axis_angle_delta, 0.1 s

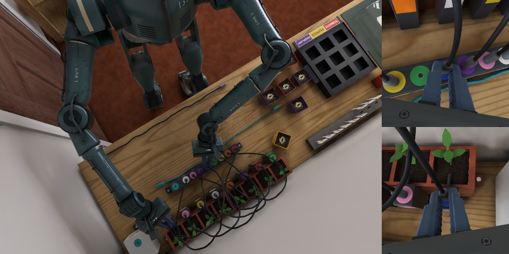R 739 -219 101, 58 29 -76, 46 -89 0, 11. L 590 -8 51, 63 -16 -76, -22 -97 2, 11. Base. Camera 563 -92 1040, -13 7 -99, 34 94 2

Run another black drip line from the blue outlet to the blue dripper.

right position: -0.2 -0.2 -2.8; rotation: -0.33 0.94 0.06 3.0; gripper: 0.0
left position: -0.2 0.1 -2.4; rotation: 0.19 0.98 0.01 2.9; gripper: 0.0
base: 0.0 0.0 0.0
